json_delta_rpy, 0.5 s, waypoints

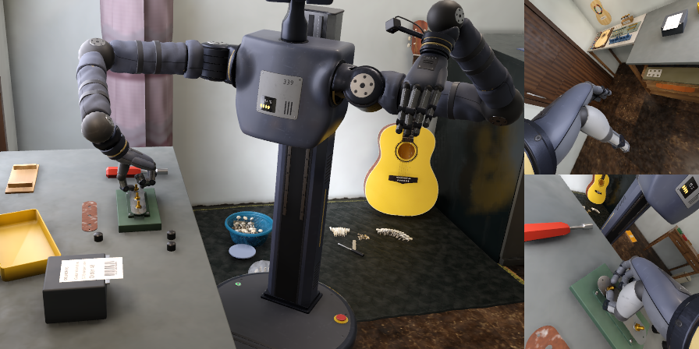R 430 -235 37, 0 1 -100, -90 43 1, 6, tips 18 32 107, 18 62 108, 6 44 74, -10 40 66, -21 39 60. L 374 410 346, 0 0 -100, -100 0 0, 96, tips 15 12 123, 21 -106 124, 4 -106 125, -13 -107 122, -28 -104 102. Camera 1607 669 740, -83 -39 -40, -45 89 6

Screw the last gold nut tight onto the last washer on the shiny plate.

{"right": {"position": {"x": -0.8, "y": -2.6, "z": 0.2}, "rotation": {"roll": -0.6, "pitch": -0.3, "yaw": 63.1}, "thumb": {"thumb_x": -0.1, "thumb_y": -0.1, "thumb_z": 0.1}, "index": {"index_x": 0.0, "index_y": -0.7, "index_z": 0.0}, "middle": {"middle_x": 0.4, "middle_y": 0.1, "middle_z": -0.2}, "ring": {"ring_x": 0.0, "ring_y": 0.0, "ring_z": 0.1}, "little": {"little_x": 0.2, "little_y": 0.1, "little_z": 0.0}}, "left": {"position": {"x": -0.3, "y": 0.1, "z": 0.1}}}
